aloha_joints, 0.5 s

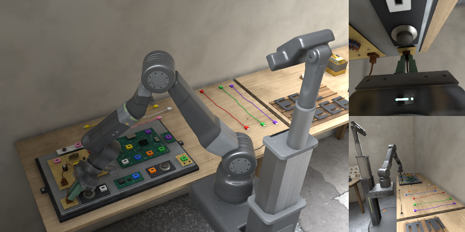R joints -61 46 87 71 21 89, 296 548 64, -1 68 -73, -100 1 2, 9. Torso joints 444. Base. Camera -761 731 1206, 69 -39 -61, -48 -88 2
[-1.073, 0.807, 1.526, 1.246, 0.360, 1.555, 0.08, 0.444, 0.000, 0.000, 0.000]

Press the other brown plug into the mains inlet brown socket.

[-1.076, 0.805, 1.526, 1.233, 0.356, 1.575, 0.27, 0.444, 0.000, 0.000, 0.000]
